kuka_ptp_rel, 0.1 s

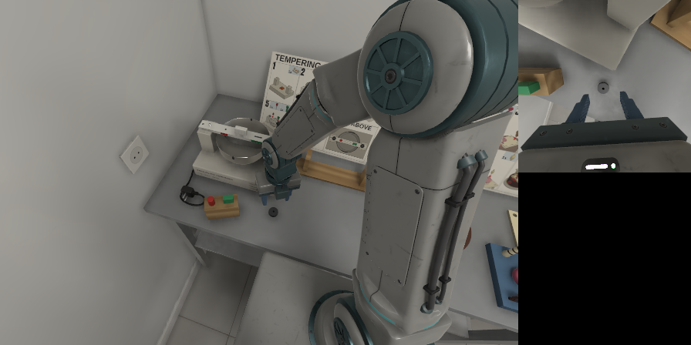R joints -32 21 11 133 -9 26 18, 327 238 88, 0 1 -100, 53 -84 0, 56. Torso joints 579. Base. Camera -9 174 719, 53 18 -83, 33 -95 0

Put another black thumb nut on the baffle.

PTP_REL {A1 0.32, A2 1.04, A3 0.42, A4 0.14, A5 -1.36, A6 -0.97, A7 -2.27}
